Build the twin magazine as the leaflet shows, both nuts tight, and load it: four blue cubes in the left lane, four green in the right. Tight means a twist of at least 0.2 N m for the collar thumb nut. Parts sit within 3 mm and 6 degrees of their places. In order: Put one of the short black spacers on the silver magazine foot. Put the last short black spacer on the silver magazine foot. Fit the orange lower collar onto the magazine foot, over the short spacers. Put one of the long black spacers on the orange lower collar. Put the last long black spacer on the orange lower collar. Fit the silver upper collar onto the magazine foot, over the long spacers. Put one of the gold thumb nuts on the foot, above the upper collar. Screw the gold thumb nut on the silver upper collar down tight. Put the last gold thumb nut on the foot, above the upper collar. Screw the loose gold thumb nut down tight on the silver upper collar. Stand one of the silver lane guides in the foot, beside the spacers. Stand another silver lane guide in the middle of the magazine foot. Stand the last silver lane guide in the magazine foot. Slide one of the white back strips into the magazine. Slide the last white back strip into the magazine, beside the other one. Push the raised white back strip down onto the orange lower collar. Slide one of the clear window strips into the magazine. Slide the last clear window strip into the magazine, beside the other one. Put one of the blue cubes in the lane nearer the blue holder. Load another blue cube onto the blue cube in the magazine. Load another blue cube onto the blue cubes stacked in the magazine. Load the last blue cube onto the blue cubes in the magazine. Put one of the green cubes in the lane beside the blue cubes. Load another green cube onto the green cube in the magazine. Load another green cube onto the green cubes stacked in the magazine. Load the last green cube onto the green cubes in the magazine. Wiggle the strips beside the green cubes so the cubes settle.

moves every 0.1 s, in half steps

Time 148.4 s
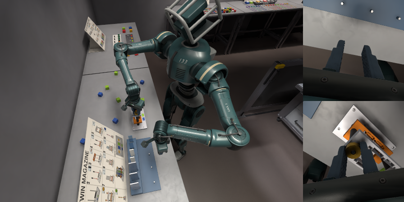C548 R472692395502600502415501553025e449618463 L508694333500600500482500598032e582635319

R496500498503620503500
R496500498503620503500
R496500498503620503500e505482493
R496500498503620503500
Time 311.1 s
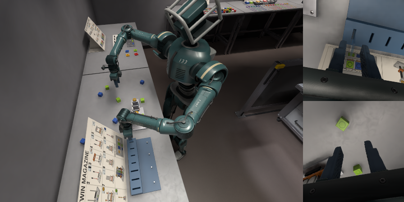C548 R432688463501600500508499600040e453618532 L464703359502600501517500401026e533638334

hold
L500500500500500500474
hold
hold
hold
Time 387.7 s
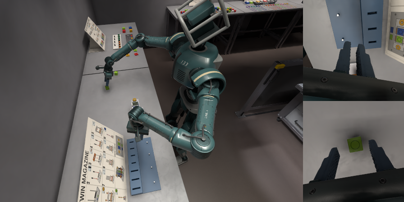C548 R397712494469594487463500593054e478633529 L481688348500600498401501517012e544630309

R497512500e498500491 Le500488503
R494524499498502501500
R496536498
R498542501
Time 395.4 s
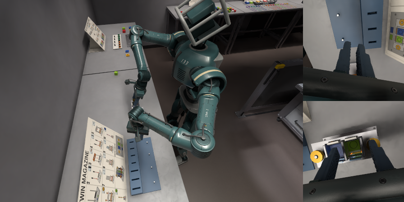C548 R467683416464593494483500599054e474601484 L481688348500600498401501517012e544628309

R445488556
R426506580500504500500
R420518589499506498500
R421524593502506499500e502514581
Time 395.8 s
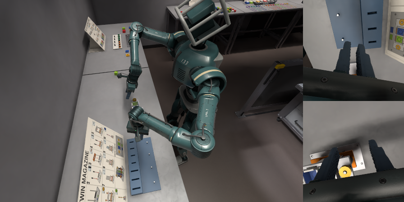C548 R451685433465594495487500599054e473602501 L481688348500600498401501517012e544628309

R423524595502504499500e508512579
R427522597500504500500e511514576
R431524601500506500500e514518577
R433524602500506500500e517520571
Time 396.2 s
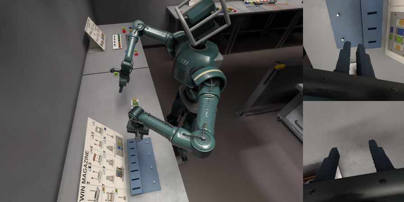C548 R436690454466594497490500600054e475606518 L481688348500600498401501517012e544628309

R438524603500504500500
R442524605501504502500e524538573
R447524609501506502500
R451524613500506500500
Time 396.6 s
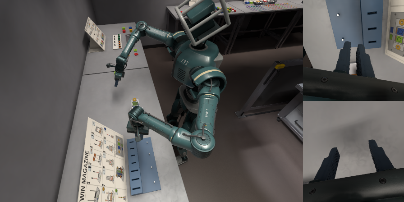C548 R424696477465594498494500600054e480613533 L481688348500600498401501517012e544628309

R454524613500506500500
R458524612500506500500
R462524614500506500500
R466522616500504500500
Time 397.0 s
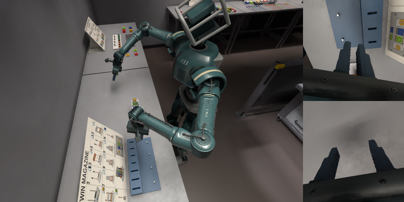C548 R415701502466594499498500600054e487618543 L481688348500600498401501517012e544628309

R471524619500504500500
R477524620500506500500
R480524620500506500500
R481524619503506500500
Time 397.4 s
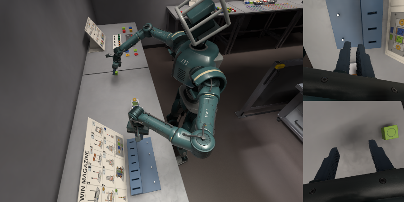C548 R410706528466594500501501600054e493623550 L481688348500600498401501517012e544628309

R485524614503504500500
R491526596500504500500
R494526565
R496520537
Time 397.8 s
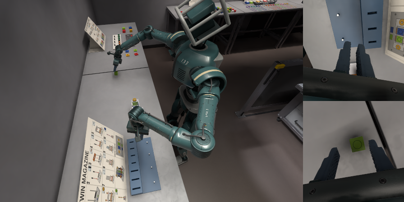C548 R409712546466594501504501600054e494628552 L481688348500600498401501517012e544628309

hold
R500502503
hold
hold
hold
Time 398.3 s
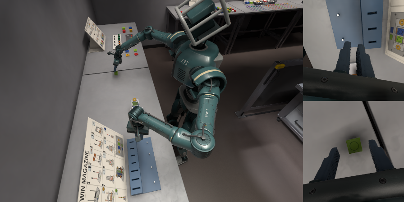C548 R408712547466594501504500600054e494628552 L481688348500600498401501517012e544628309

R499512498
R497524497502498499500
R497536497502496499500
R499540498
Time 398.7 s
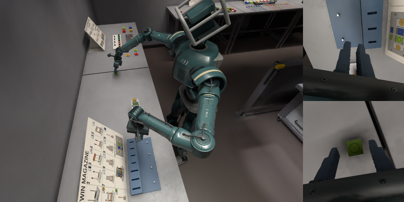C548 R408718546467594501502500600054e493631550 L481688348500600498401501517012e544628309

R500538500
R500528500
R500516500
hold
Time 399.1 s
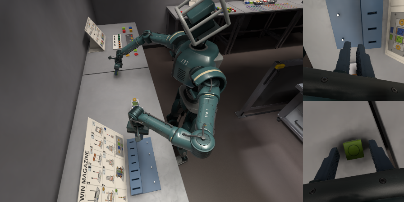C548 R408723546467594501502500600054e491634548 L481688348500600498401501517012e544628309

hold
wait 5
R501500502500500500470
hold
hold
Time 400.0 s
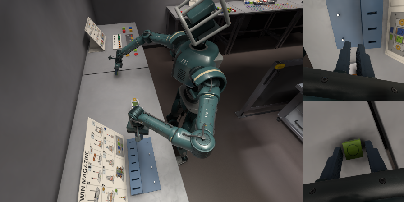C548 R408723547466594501502500600037e491634548 L481688348500600498401501517012e544628309

hold
hold
hold
hold
R500500500500500500494
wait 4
R500478500
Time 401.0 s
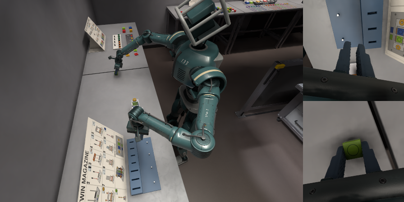C548 R408723547467594501502500600029e491634548 L481688348500600498401501517012e544628309

R499454498
R500430497
R504416492
R507406484
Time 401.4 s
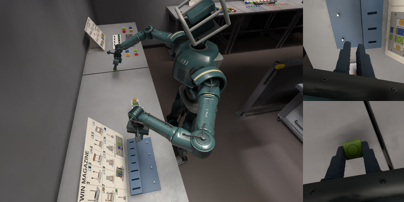C548 R409707545466594501502500600029e495627552 L481688348500600498401501517012e544628309

R511406473e523454522 Le499500498
R518410459500498500500
R524416447
R532428432500496500500
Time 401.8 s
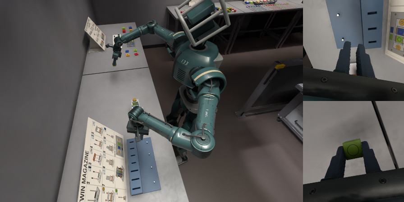C548 R413688536466594501501499600029e500619557 L481688348500600498401501517012e544628309

R539440419
R542456406499496498500
R546470395499496498500
R549484390499496498500e483482486
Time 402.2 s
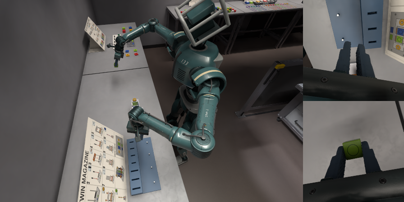C548 R423679515466594500498499600029e502616558 L481688348500600498401501517012e544628309

R550494388500494500500e479478481
R551498386500494500500
R552502384499494498500
R552500384
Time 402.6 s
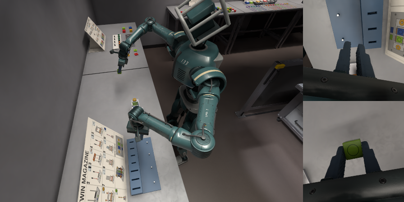C548 R433679490466594499494499600029e496612552 L481688348500600498401501517012e544628309

R554500386499496498500
R552500384498494501500e451478437
R552500387498494501500
R552500387499494498500
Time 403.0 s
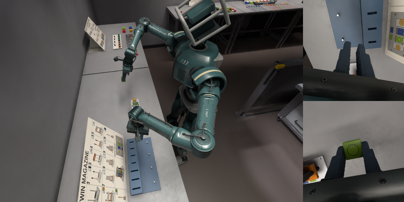C548 R445679466465594497490499600029e485608539 L481688348500600498401501517012e544627309

R552500387499494498500
R552500384e455486402
R552500387500496500500e462486394
R552500387500494500500e469492391
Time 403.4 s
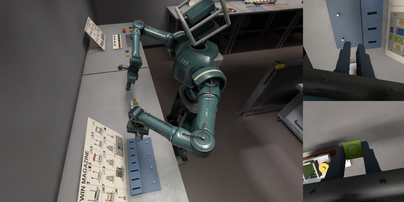C548 R456679441466594496487499599029e475605518 L481688348500600498401501517012e544627309

R552500387e478496388
R552502387497496500500
R548504398498494501500
R536510424
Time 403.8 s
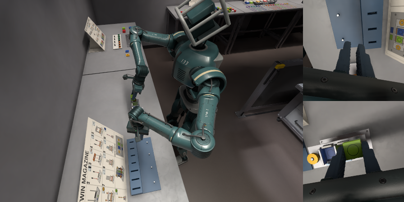C548 R466679418466594495483499599029e472606494 L481688348500600498401501517012e544628309

R522516451499498498500
R511512478499498498500
hold
hold
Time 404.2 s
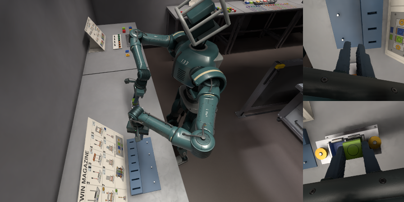C548 R468681414466594494483500599029e472608487 L481688348500600498401501517012e544628309

hold
hold
R500504500
R501508502502500499500
R501512502
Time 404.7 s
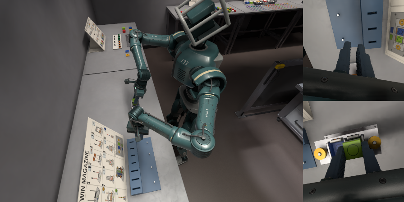C548 R468682414467594495483499599029e472608487 L481688348500600498401501517012e544628309

R500512503500500497500
R500510500
R500510500
R500510500
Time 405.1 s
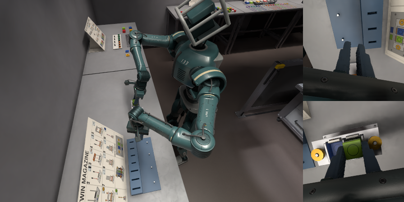C548 R468685414468594495483500598029e472610487 L481688348500600498401501517012e544628309

R500510500
R500510500
R500510500
R500506500
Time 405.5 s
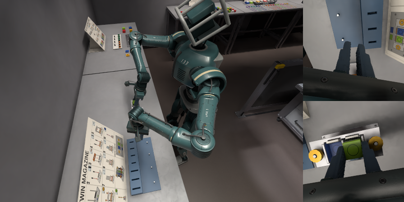C548 R468687414468594495483500598029e471611486 L481688348500600498401501517012e544628309

hold
hold
R500500500500500500521
hold
hold
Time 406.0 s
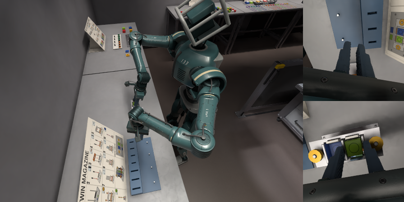C548 R468687414468594495483500598040e471611486 L481688348500600498401501517012e544628309

hold
hold
hold
hold
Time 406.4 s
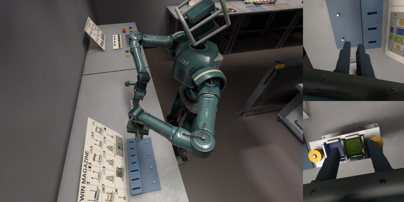C548 R468687414468594495483500598050e471611486 L481688348500600498401501517012e544628309

hold
R500490500500498500500
R503472500500494500500
R507466499500478497500
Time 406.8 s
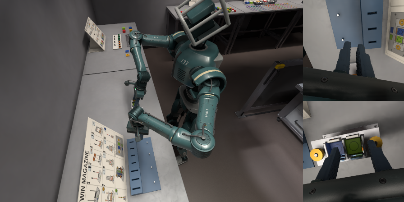C548 R468684414468594494481500598050e472610487 L481688348500600498401501517012e544628309

R513472497502454496500
R519484495503436495500e500490528
R523494497504430492500e499498527
R523498497505426493500e498504525
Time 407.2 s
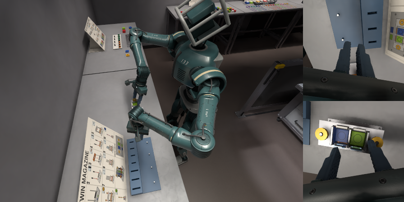C548 R472680414477596484442499582050e472608493 L481688348500600498401501517012e544627309

R523498497505424493500
R524500498506426495500
R523500499506426498500
R523498499506426498500
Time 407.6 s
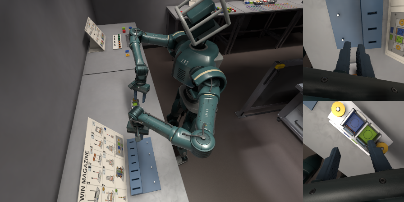C548 R477680413491597479408499538050e471610496 L481688348500600498401501517012e544627309

R524498501509426498500
R523500502509426498500
R523500502507426499500
R521498501507426502500
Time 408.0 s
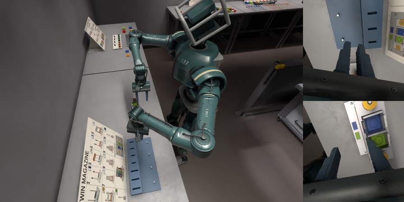C548 R482680413503599483401500484050e471612495 L481688348500600498401501517012e544627309

R523498502508426504500
R523498502507426505500
R520498502507426505500
R518500503507426505500e502496477
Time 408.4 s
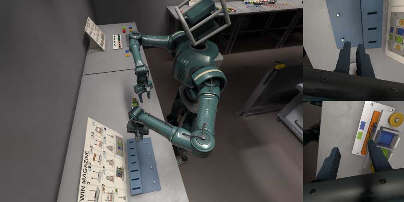C548 R487679414507599492425500434050e471613491 L481688348500600498401501517012e544627309

R518500503505426506500
R518498503504426507500
R518498500504426507500
R518498500502428506500
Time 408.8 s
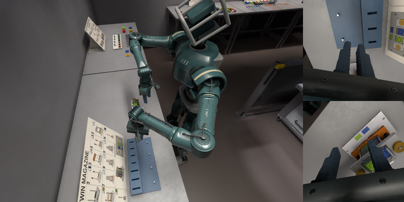C548 R491679414504600498471500404050e471613487 L481688348500600498401501517012e544627309

R516500500501430507500
R513504500501440507500
R510512500499458506500
R506514501500476503500
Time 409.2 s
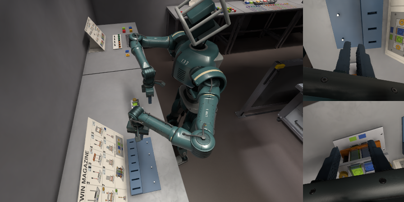C548 R494680414500600500514500401050e471613484 L481688348500600498401501517012e544627309

hold
R500502500
hold
hold
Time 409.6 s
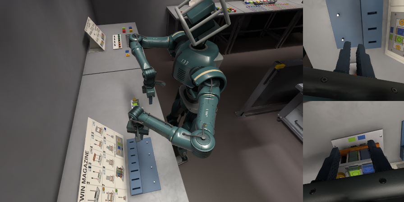C548 R494681414500600500518500402050e471614484 L481688348500600498401501517012e544627309

hold
hold
hold
R494500499500512500468
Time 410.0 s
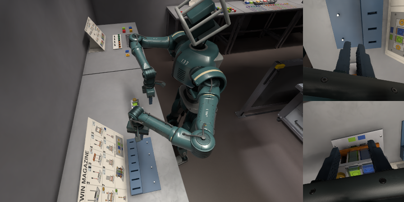C548 R494681414500600500517500401050e471614484 L481688348500600498401501517012e544627309

R487500500500528500500
R478500502500546500500
R471500503500562500500e501492507
R467500501500572500500e501490507
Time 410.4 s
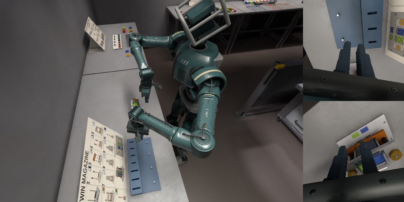C548 R489681415500600500479500402020e471613486 L481688348500600498401501517012e544628309

R467498501500574500500e499496508
R466498502500574500500e499496508
R466500502500574500500e499498508
R466500502500574500500e501494507
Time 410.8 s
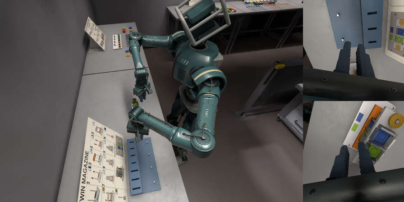C548 R482681415500600500430500428018e471612487 L481688348500600498401501517012e544627309

R466502502500574497500
R467500501500572500500
R470502501500568500500
R477510501500552500500
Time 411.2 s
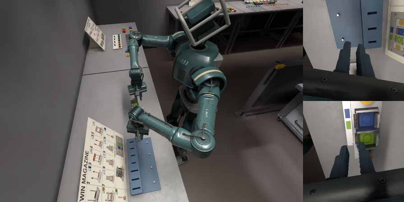C548 R475681415501600500404501473018e471612488 L481688348500600498401501517012e544628309

R486518501500532500500
R493514501500514500500
R497506500500504500500
R500500500
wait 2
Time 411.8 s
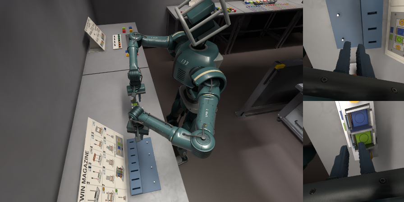C548 R473684416501600500402501482018e471613488 L481688348500600498401501517012e544628309

hold
R502514499
R503528497500500503500
R502534499
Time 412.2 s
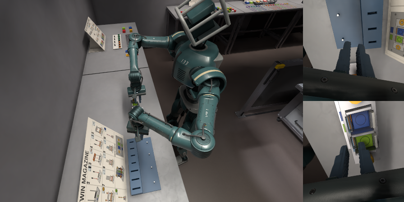C548 R474688415500600500402500482018e471614488 L481688348500600498401501517012e544628309

R500530500
R500520500
hold
hold
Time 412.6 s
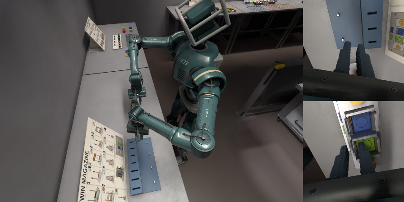C548 R474691415500600500402500482018e471617487 L481688348500600498401501517012e544628309

hold
hold
hold
R500500500500500500482
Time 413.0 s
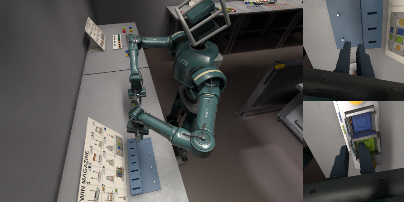C548 R474691415500600500402500482018e471617487 L481688348500600498401501517012e544628309

hold
hold
hold
hold
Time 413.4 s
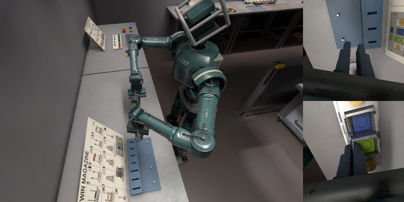C548 R474691415499600500402499482003e471617487 L481688348500600498401501517012e544628309

hold
hold
hold
R501500502498498504500
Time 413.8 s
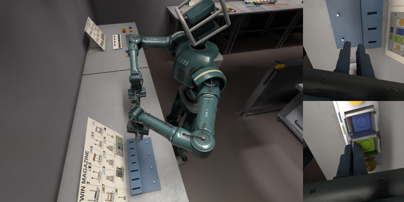C548 R474691415499600500402499482003e471617487 L481688348500600498401501517012e544628309

R501498502498498507500
R501496502499500506500
R503494500499500506500
R503494500499500506500
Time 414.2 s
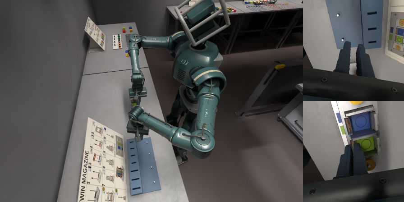C548 R474690415495600499402494482003e471615488 L481688348500600498401501517012e544628309

R503492500499500506500
R503492500
R503492500500498503500
R503494500500498503500
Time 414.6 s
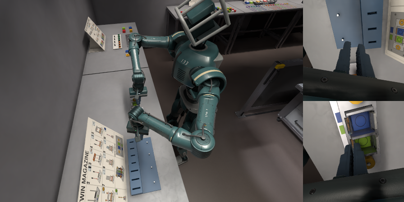C548 R474689415492600498402492482003e471614487 L481688348500600498401501517012e544628309

R503498500500500503500
hold
hold
hold
R501498502500500497500
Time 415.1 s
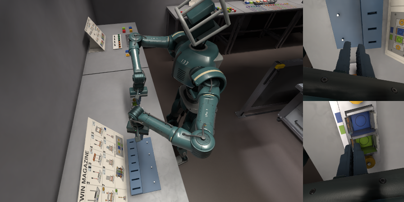C548 R474689415491600498402491482003e471614487 L481688348500600498401501517012e544628309

hold
R500500500501500494500
R500500500501500492500
R500500500502500490500
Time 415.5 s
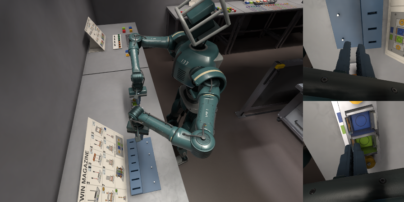C548 R474689415496600499402496482003e471615488 L481688348500600498401501517012e544628309

R500500500502498493500
R500500500502500496500
hold
R500504500
